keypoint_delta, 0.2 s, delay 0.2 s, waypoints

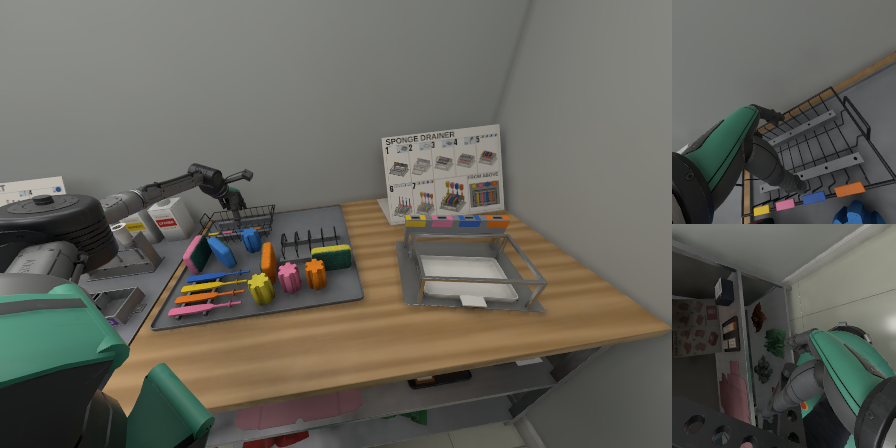R 191 701 -205, -42 9 90, 68 69 25, 96, tips 15 -12 123, 21 106 124, 4 106 125, -13 107 122, -28 104 102. L -374 408 667, 1 100 0, 23 0 -97, 96, tips 15 12 123, 24 -106 124, 7 -106 125, -10 -41 66, -22 -39 60. Base. Head 32 28. Camera 1283, -5 58 81, 100 8 0

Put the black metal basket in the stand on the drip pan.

R501500500499500499498500501t500500500i500500500m500500500r500500500l500500500 L497526500499500500501499501t500500500i500501500m500500500r500500500l500500500 B500500499 E499500
